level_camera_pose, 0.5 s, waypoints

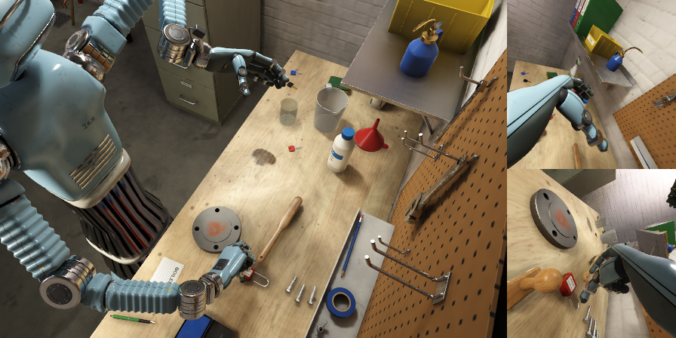R -29 1035 308, 48 86 -15, 29 0 96, 30, tips 17 51 128, 16 126 128, 6 69 81, -9 63 71, -20 61 62. L 27 641 654, 53 35 -78, -73 -28 -62, 108, tips 16 -23 126, 25 -155 127, 7 -155 127, -11 -156 122, -28 -156 103. Camera 2012, 0 85 53, 100 0 0
R493759327548586485529500596030t500500500i500500500m500500500r500500500l500500500 L507660413553535422427472438108t500500500i500500500m500500500r500500500l500500500

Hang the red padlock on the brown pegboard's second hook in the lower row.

R493760327548586485529500596029t500501500m500499500l501500500 L507662414553535422427472438108
